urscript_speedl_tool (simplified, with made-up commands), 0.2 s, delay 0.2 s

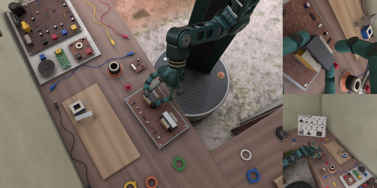R 28 839 270, -63 63 -45, -76 -38 53, 53, tips 0 -44 152, 15 9 146, -37 21 152. Base. Camera 933, 0 95 31, 100 0 0

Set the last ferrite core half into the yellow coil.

speedl(in_tool([0.026, 0.022, -0.018, 0.00, 0.00, 0.00]), a=5)
rq_move(118)
set_thumb([0.000, -0.051, 0.000])
set_index([0.093, 0.053, 0.022])
set_middle([-0.042, 0.023, 0.000])
set_base([0.000, 0.000, 0.00])
